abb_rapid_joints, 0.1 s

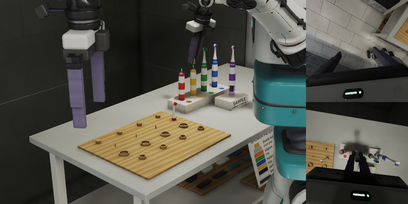R joints 71 100 -84 96 -96 65 -147, 362 -630 190, 21 -14 -97, -57 -82 0, 16. L joints -33 129 32 83 123 -87 13, 471 422 392, 0 0 -100, 0 -100 0, 128. Torso joints 389. Base. Camera 178 1340 769, 16 -92 -36, -99 -17 -2
T_ROB_R: MoveAbsJ [70.7,100.1,-83.6,95.7,-96.0,64.6,-146.9], vmax, fine, tool0;
T_ROB_R: g_MoveTo 15.6;
T_ROB_L: MoveAbsJ [-32.8,129.1,31.8,82.7,122.8,-87.2,13.5], vmax, fine, tool0;
T_ROB_L: g_MoveTo 128.0;
Set_torso [388.7];
Set_base [0.0,0.0,0.0];

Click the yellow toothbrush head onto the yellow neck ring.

T_ROB_R: MoveAbsJ [70.0,99.9,-84.3,95.7,-96.2,63.2,-146.5], vmax, fine, tool0;
T_ROB_R: g_MoveTo 0.2;
Set_base [-0.1,0.0,0.0];
